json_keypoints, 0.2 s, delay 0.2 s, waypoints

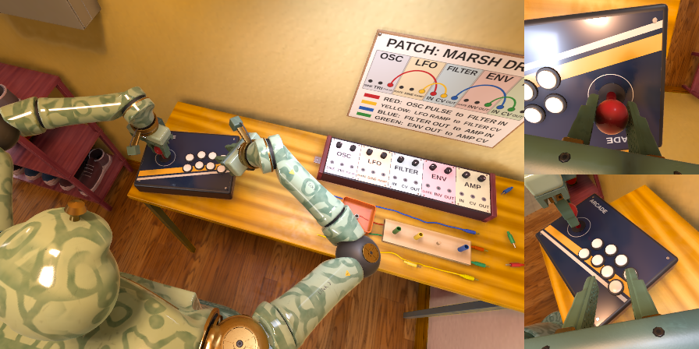R 540 -62 164, 26 68 -68, 93 -36 -1, 34. L 543 151 97, -1 0 -100, 19 98 -1, 32. Base. Camera 141 -281 897, 44 13 -89, 24 -97 -2
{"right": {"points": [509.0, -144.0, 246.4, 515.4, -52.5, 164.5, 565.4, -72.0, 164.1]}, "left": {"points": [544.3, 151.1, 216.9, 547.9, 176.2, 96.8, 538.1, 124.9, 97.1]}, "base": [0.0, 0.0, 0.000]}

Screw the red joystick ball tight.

{"right": {"points": [508.2, -144.7, 245.4, 515.2, -53.0, 163.9, 565.1, -72.8, 163.5]}, "left": {"points": [544.8, 150.6, 217.2, 547.5, 181.4, 96.9, 539.6, 118.4, 97.4]}, "base": [0.1, 0.3, 0.000]}
